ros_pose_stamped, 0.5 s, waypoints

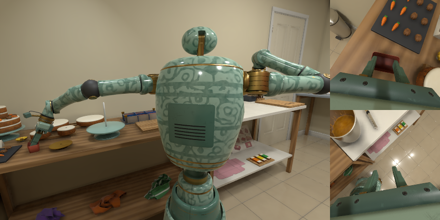R 409 -293 1110, 40 2 -91, 25 -96 9, 40. L -244 808 891, -46 26 -85, 50 87 -1, 46. Base. Camera -697 -114 1222, 91 35 -22, 35 -93 -3
right_pose: {position: {x: 0.4089, y: -0.2931, z: 1.1099}, orientation: {x: 0.969, y: 0.132, z: 0.206, w: 0.020}}
right_gripper: {position: 0.0404}
left_pose: {position: {x: -0.2440, y: 0.8080, z: 0.8909}, orientation: {x: -0.248, y: -0.928, z: -0.068, w: 0.268}}
left_gripper: {position: 0.0460}
base: {forward: 0.0000, left: 0.0000, turn_left: 0.000}

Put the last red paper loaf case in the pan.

right_pose: {position: {x: 0.4086, y: -0.2932, z: 1.1100}, orientation: {x: 0.969, y: 0.132, z: 0.206, w: 0.020}}
left_pose: {position: {x: -0.2441, y: 0.8086, z: 0.8935}, orientation: {x: -0.250, y: -0.926, z: -0.072, w: 0.272}}
left_gripper: {position: 0.0466}
base: {forward: 0.0000, left: -0.0001, turn_left: 0.000}
